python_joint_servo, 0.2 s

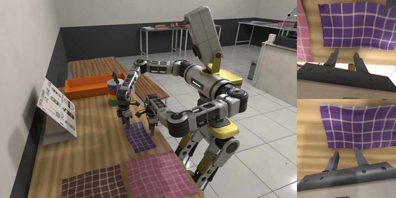R joints 92 34 -108 89 -87 74 41, 479 -163 60, -3 0 -100, -22 98 0, 47. L joints 81 6 -96 98 78 -84 84, 351 -54 58, 3 0 -100, -17 -98 0, 46. Torso joints 394. Base. Camera 673 785 760, -30 -83 -48, -94 34 0
right.servo_j([1.608, 0.600, -1.885, 1.555, -1.513, 1.296, 0.722])
right.gripper.move(0.047)
left.servo_j([1.410, 0.102, -1.677, 1.718, 1.368, -1.475, 1.461])
left.gripper.move(0.046)
torso.move(0.394)
base.move(0.000, 0.000, 0.000)

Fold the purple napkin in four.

right.servo_j([1.596, 0.496, -1.894, 1.485, -1.480, 1.300, 0.845])
left.servo_j([1.398, 0.015, -1.685, 1.624, 1.329, -1.469, 1.566])
torso.move(0.390)
